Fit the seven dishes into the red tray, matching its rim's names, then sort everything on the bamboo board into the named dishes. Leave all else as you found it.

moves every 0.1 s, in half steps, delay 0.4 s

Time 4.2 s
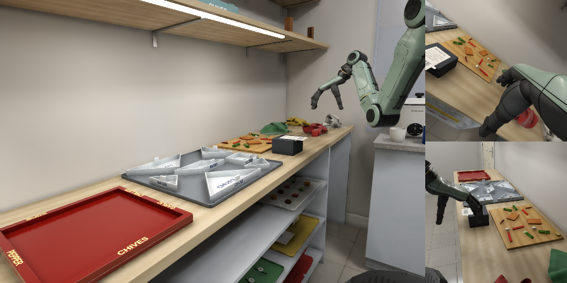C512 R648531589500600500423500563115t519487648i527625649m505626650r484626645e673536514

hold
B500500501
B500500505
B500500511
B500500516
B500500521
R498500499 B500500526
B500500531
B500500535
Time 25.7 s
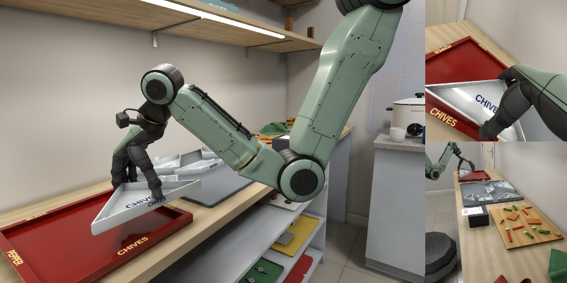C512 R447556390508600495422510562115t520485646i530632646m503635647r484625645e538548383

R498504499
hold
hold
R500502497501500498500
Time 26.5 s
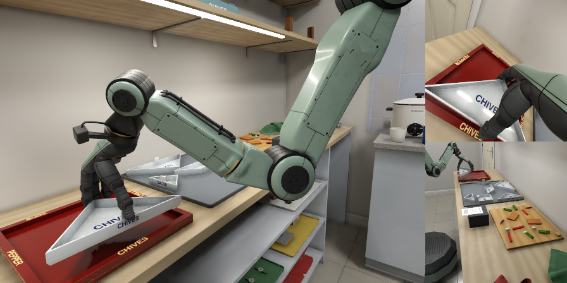C512 R437560377508599494421510561115t519484646i530632646m504635647r484625645e532544378

R500520500
R500522500
R502524501
R503522500
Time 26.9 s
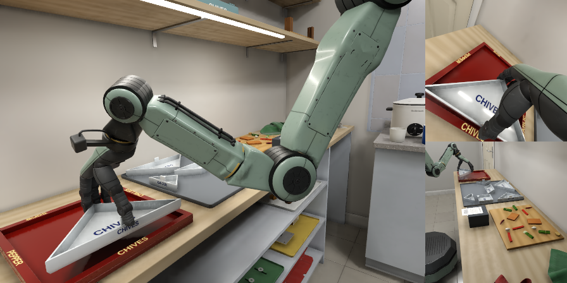C512 R437563376509599496422510561115t519484646i530632646m503635647r484625645e532545377

R504518498
R502510497
hold
Rt498521502
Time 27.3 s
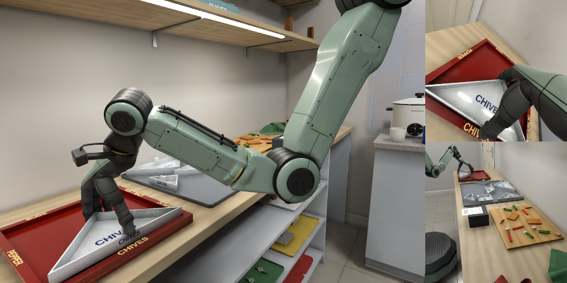C512 R437568376510599496422510561115t519484646i530632646m503635647r484625645e534546378

hold
R501502498t498515503i494475506m506482503
Rt499505501i496492502m503494501
Rt500499500i500501500m500501500
Rr500501500
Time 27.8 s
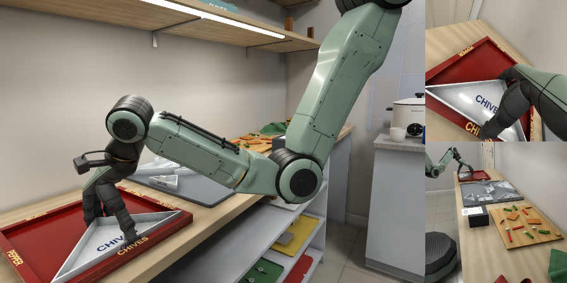C512 R437571376510599496422510561115t519484646i530632646m503635647r484625645e535546378

Rt500500499i500501499m501501499r500502500
Rm501501499
Rt500498498i499502498m502502497r500504498
R500500500t497493495i498505495m503504495r500508495
Rt501490494i497508493m503506493r500514491
Rt502489494i498508493m503508491r500510493
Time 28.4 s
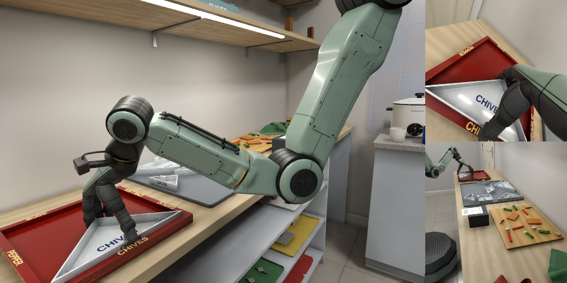C512 R437572376510599496422510561115t519482645i531634645m502638646r484626645e535546378

Rt500493497i499505497m502505494r500509494
Rt500496498m500501499r500506496
Rt500499499m499498502r500504497
hold
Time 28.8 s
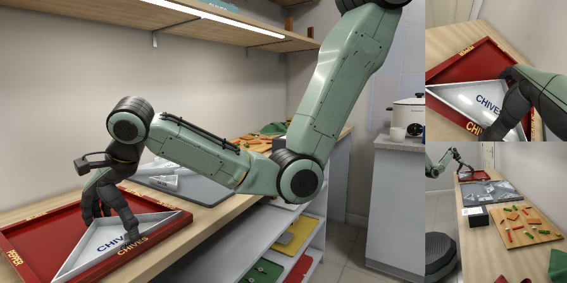C512 R437572376510599496422510561115t518474639i528640639m505643640r484637639e536546378

hold
hold
R499474502
R499450502
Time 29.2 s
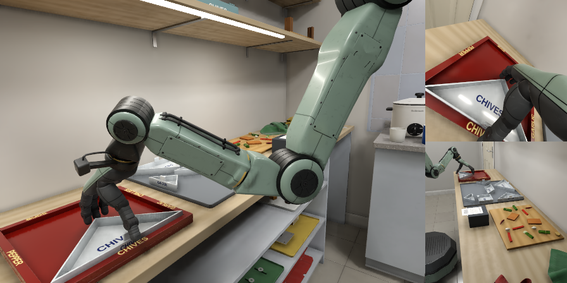C512 R437572376510599496422510561115t519469637i528644637m505645637r484644634e536546378

R500442500
R503452500
R500470500
hold
hold
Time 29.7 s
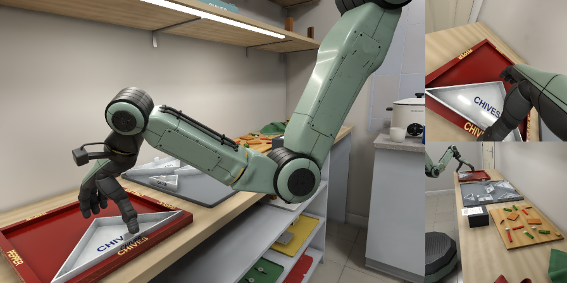C512 R437566376509599496422510561115t520470637i528644637m505644638r484644633e534545378

hold
hold
Rt500501501i500497502m501499501r500498501
Rt503505505i501492507m501494505r499472507
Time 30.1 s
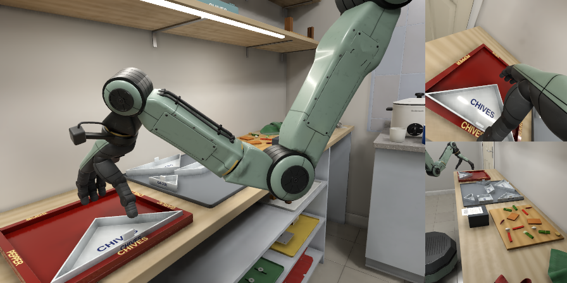C512 R437559376509599496422510561115t520470637i528644637m505644638r484644633e531544377

Rt498512508i503487509m502488508r500427493
Rt501515509i503489508m502484510r502414463
Rt502512506i502488506m502487508r503438443
Rt500507503m501493504r503475455
Ri500495502
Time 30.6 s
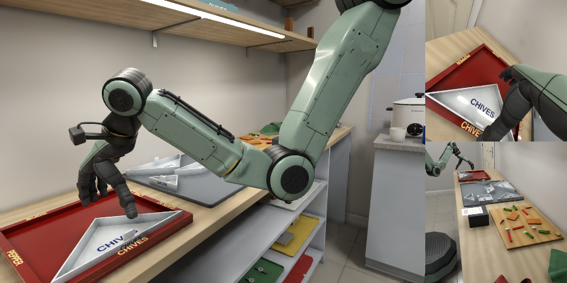C512 R437560376510599496422510561115t521472640i528639642m506641641r483627639e531544377

Rr501499493
R502498504t499502501i500498501m500498500
R506494519500506500500t500505501i500495501m500494500
R513490541500512500500t500508501i500492500m500491500
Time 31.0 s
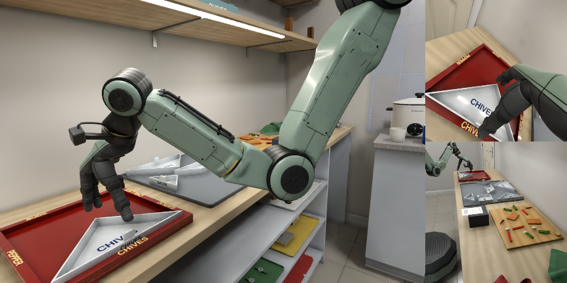C512 R437560376510599496422510561115t521486647i531626649m508626650r486548584e531544377

R525492572500518500500t500510501i500491500m500490500
R534496597500524500500t500511500i500491499m500490500
R536498611500528500500t500511500i500490500m500489500
R537500614500528500500t500511500i500490500m500489500
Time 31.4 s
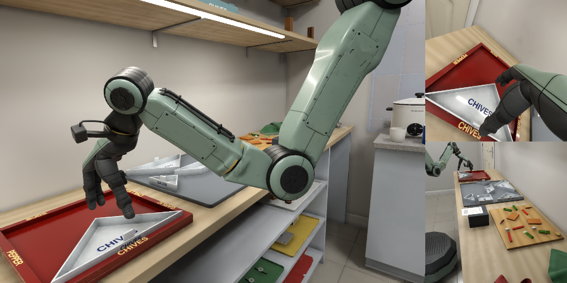C512 R438559378509599496423510563115t520489648i531623650m508624650r487548580e531544377

R538500613500528500500t500510500i500489500m500489500
R538500613503530500500t500511500i500489500m500489500
R538500615503530500500t500510500i500489500m500489500
R538500615500528500500t500510500i500489500m500489500
